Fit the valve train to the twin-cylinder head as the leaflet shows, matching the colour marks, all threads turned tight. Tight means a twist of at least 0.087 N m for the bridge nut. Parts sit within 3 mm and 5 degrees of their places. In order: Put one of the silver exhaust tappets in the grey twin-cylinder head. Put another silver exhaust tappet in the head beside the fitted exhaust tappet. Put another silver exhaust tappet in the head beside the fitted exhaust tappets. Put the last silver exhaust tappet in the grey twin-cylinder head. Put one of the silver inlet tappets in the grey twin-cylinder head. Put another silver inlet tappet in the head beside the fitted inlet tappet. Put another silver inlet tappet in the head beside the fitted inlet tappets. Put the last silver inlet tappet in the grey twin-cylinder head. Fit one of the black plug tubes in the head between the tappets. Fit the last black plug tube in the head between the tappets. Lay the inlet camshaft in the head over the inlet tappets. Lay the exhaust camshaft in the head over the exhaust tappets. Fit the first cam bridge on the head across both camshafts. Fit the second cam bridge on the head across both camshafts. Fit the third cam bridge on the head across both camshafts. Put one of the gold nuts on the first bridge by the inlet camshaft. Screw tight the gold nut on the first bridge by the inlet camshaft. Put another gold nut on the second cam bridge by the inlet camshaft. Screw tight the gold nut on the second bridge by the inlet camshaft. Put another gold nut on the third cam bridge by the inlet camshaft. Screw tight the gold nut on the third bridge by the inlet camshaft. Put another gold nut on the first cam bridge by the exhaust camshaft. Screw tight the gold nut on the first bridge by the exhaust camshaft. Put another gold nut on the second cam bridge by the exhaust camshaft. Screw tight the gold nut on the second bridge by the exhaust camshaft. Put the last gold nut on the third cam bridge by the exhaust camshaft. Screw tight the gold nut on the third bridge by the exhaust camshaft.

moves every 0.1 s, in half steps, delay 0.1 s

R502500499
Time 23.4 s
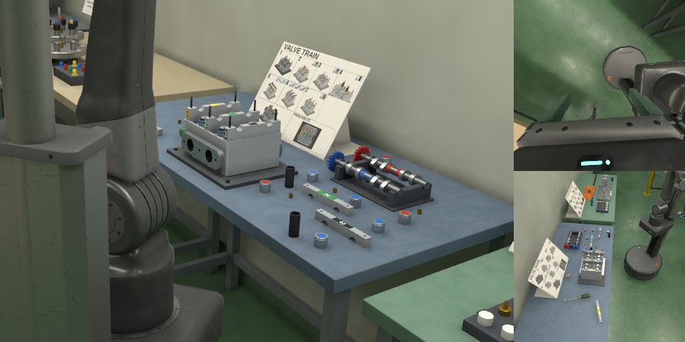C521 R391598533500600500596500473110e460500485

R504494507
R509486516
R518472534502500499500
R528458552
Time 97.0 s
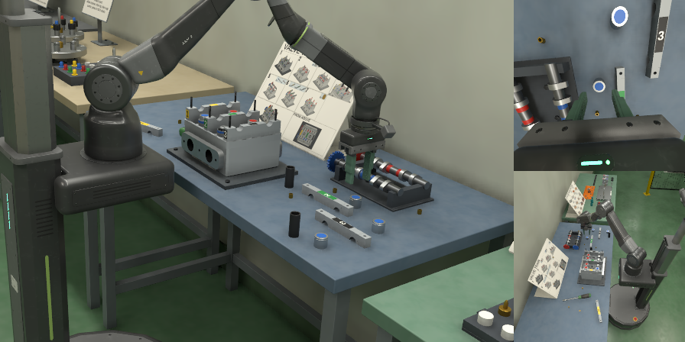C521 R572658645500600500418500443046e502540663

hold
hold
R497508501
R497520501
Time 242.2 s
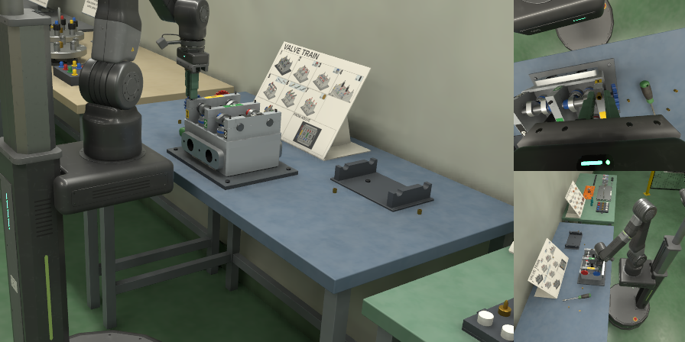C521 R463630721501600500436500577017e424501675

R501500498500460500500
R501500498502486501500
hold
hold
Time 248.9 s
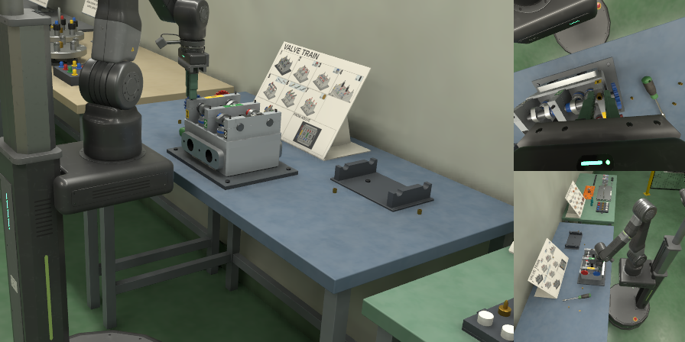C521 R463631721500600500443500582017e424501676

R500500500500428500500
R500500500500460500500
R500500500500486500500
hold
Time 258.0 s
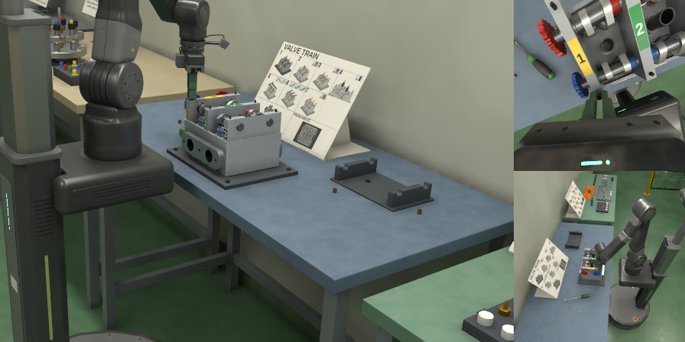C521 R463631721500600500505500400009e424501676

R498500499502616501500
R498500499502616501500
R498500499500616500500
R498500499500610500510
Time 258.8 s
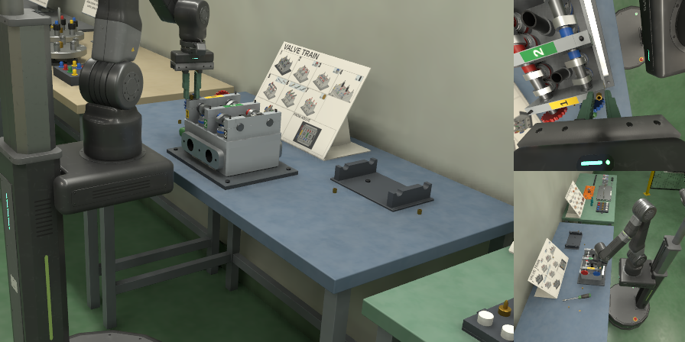C521 R463631720500600500409500459017e424501676

hold
hold
R500500500
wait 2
R500500500500454500500
R500500500500408500500
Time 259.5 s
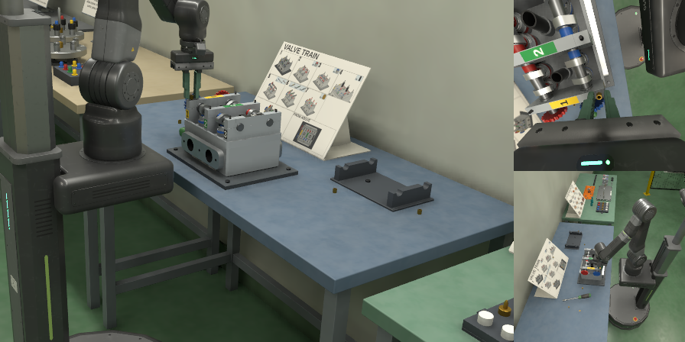C521 R463631721500600500409500459017e424501676

R500500500500390500500
R499500497500388500500
R499500497500388500500
R500498500499390502500
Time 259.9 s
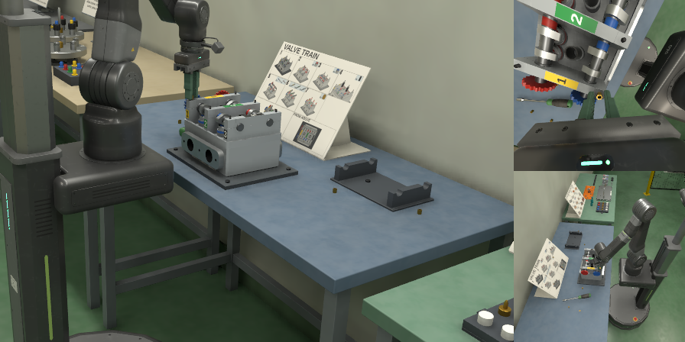C521 R463631721500600500462500408017e424501676

R500498500499390502500
R500500500500390500500
R501500498500388500500
R501500498500388500500
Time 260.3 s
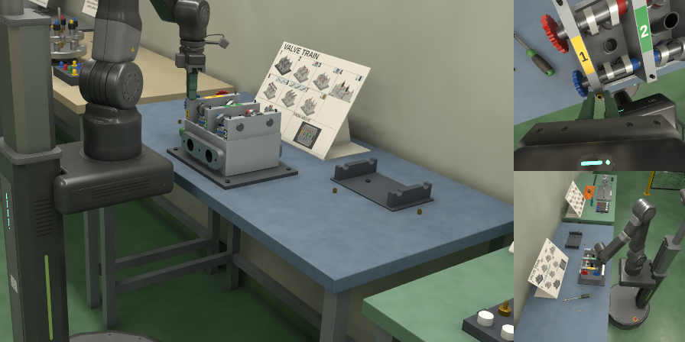C521 R463631721500600500542500409017e424501676

R500500500500390500500
R498500499500390500500
R498500499500388500500
R501500498500388500500
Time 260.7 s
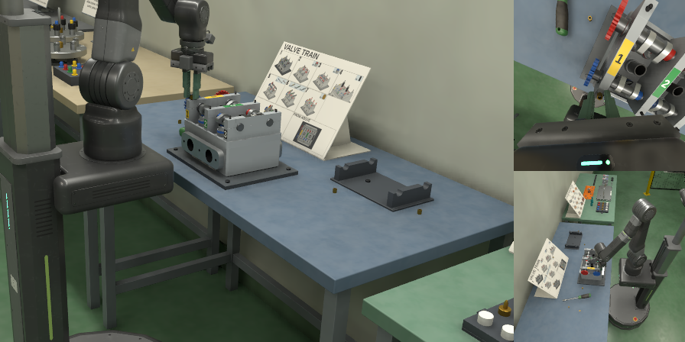C521 R463631721500600500595500470017e424501676

R501500498500390500500
R500498500500390500500
R500498500500388500500
R500500500500388500500
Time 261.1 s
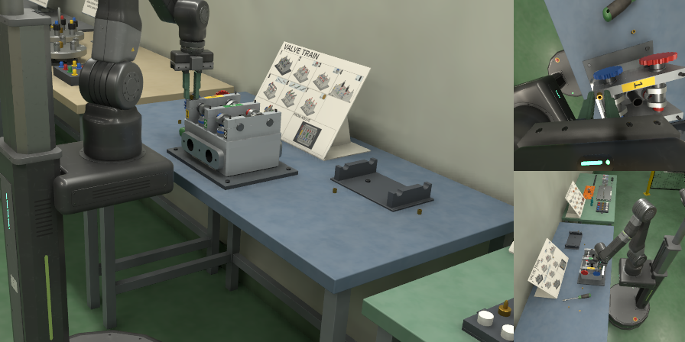C521 R463631721500600500581500559017e424501676

R501500498500390500500
R501500498500390500500
R500500500500390500500
R500500500500388500500
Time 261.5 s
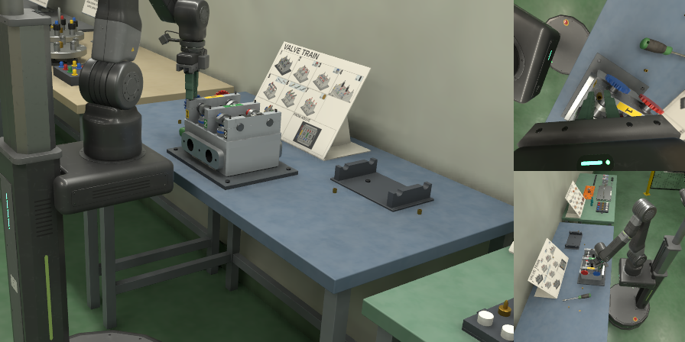C521 R463631721500600500521500598017e424501676

R500500500500388500500
R500498500500392500490
R500498500500408500500
R501500498502428501500
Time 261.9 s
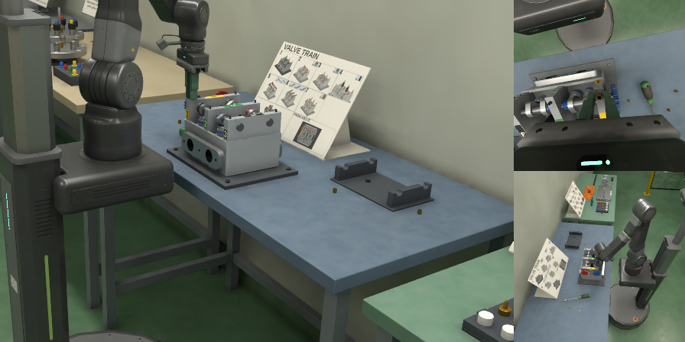C521 R463631721500600500443500582017e424501676

R499500497502460501500
R498500499500486500500
hold
R498500499500502500497
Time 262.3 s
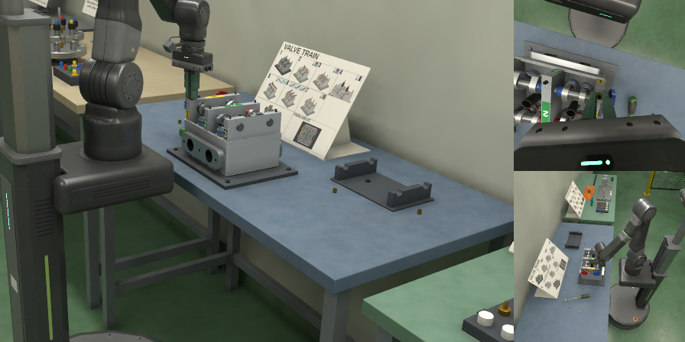C521 R463631721500600501418500558010e424501676

R498500499500502500500
hold
hold
R498500499500548500500
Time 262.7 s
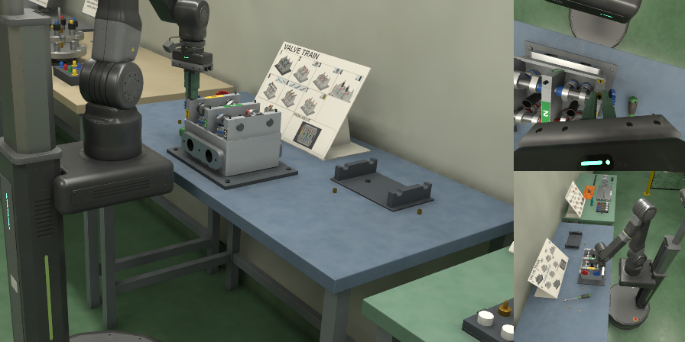C521 R463631721500600501419500558009e424501676

R498500499500596500500
R498500499500616500500
R498500499500618500500
R498500499500618500500
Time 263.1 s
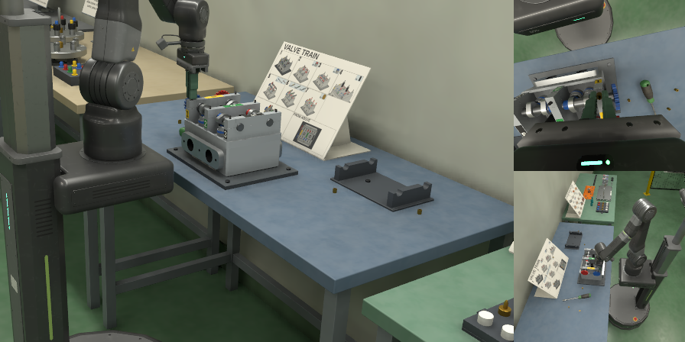C521 R463631721501600500472500596009e424501676

R498500499500618500500
R498500499500618500500
R498500499502618501500
R498500499502618501500
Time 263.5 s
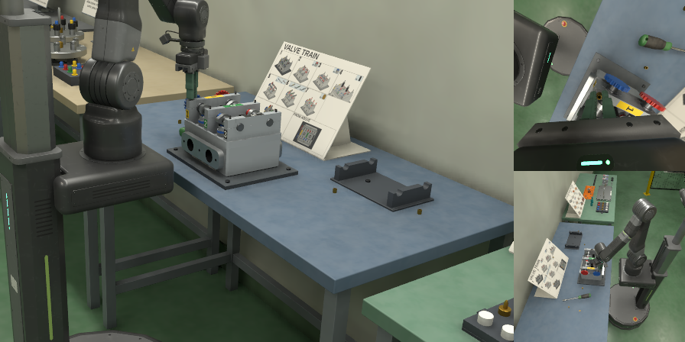C521 R463631721501600500555500583009e424501676

R498500499500618500500
R498500499499616502500
R498500499500616500500
R498500499500616500500
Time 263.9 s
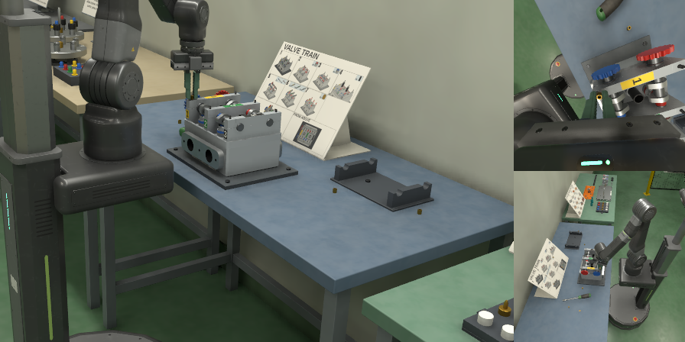C521 R463631721500600500598500522009e424501676

R498500499500616500500
R500500500500616500500
R500500500502616501500
R500500500502616501500
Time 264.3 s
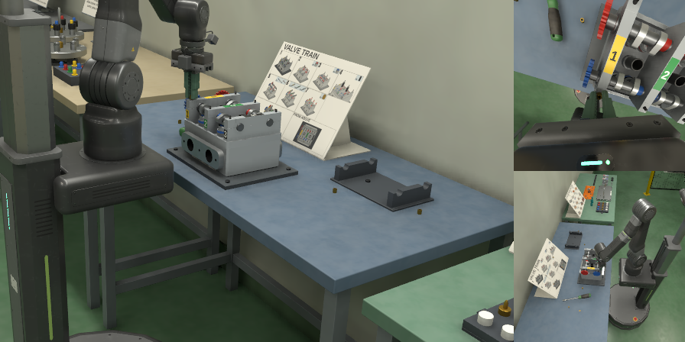C521 R463631721500600499573499431009e424501676

R500500500500616500500
R500500500500616500500
R500500500500616500500
R500500500500616500500
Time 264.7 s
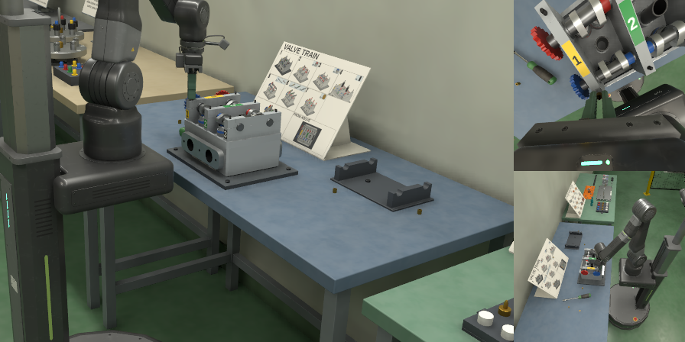C521 R463631721500600500494500400009e424501676

R500500500500616500500
R500500500500616500500
R498500499500610500508
R498500499500572500500
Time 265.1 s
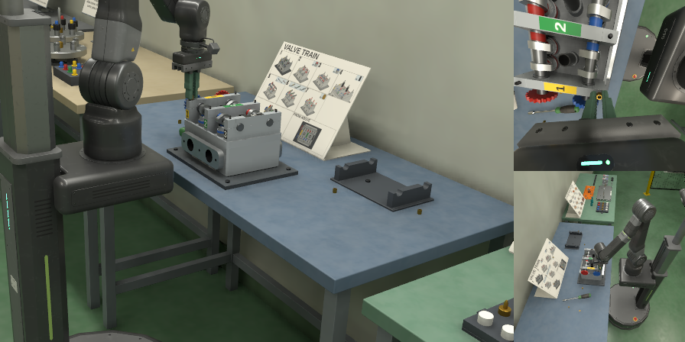C521 R463631721500600500427499432009e424501677

R498500499500528500500
hold
hold
hold
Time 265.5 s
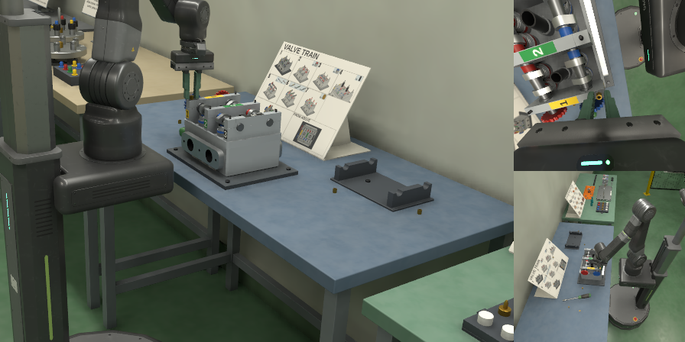C521 R463631721500600500409500459017e424501676

hold
hold
R501500498500454500500
R501500498500408500500
R500500500500392500500
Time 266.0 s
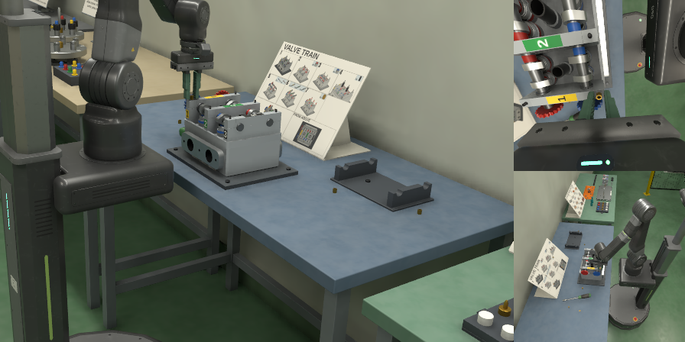C521 R463631721500600500421500439017e424501676

R500500500502390501500
R500500500502388501500
R501498498500388500500
R501498498500390500500
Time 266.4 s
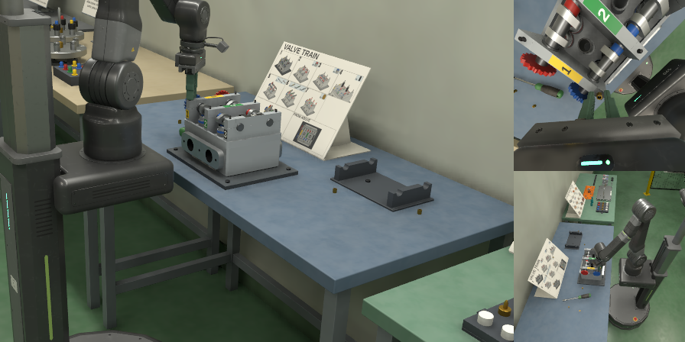C521 R463631721499600500492500400017e424501677

R500500500500390500500
R500500500500388500500
R498500499500388500500
R499500497500390500500
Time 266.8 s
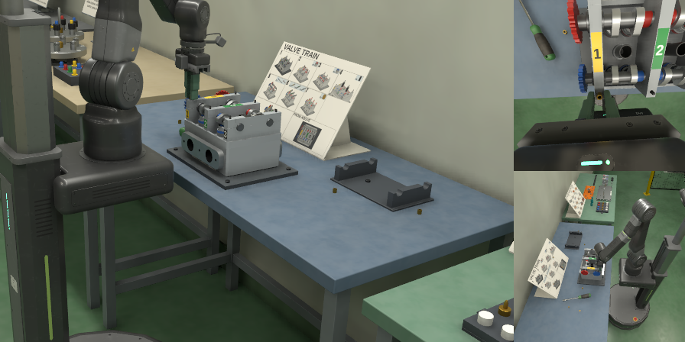C521 R463631721500600500568500427017e424501677

R501500498500390500500
R500500500500390500500
R500500500500388500500
R500498500500388500500
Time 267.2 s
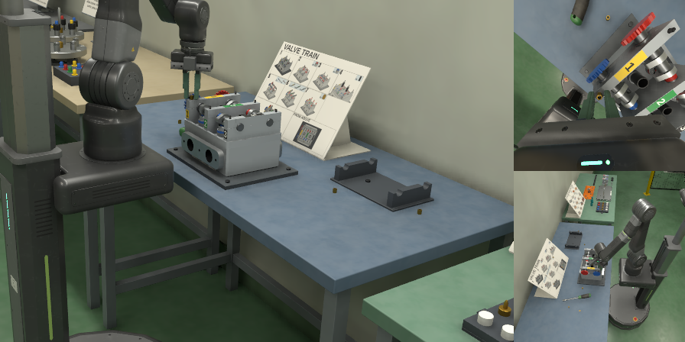C521 R463631721500600500600500500017e424501677

R500498500500390500500
R500500500500390500500
R501500498500388500500
R501500498500388500500
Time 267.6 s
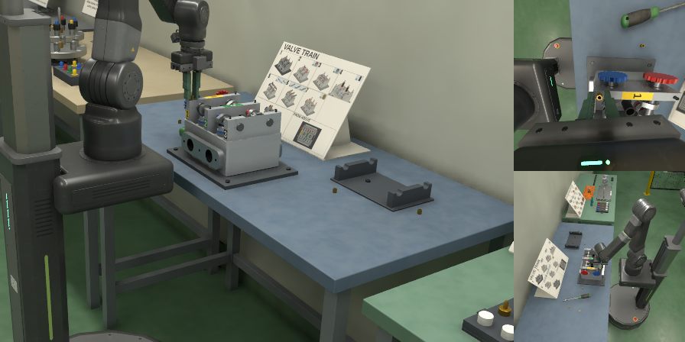C521 R463631721500600500559500581017e424501677

R501500498500390500500
R500500500500390500500
R500500500500390500500
R498498499502388501500
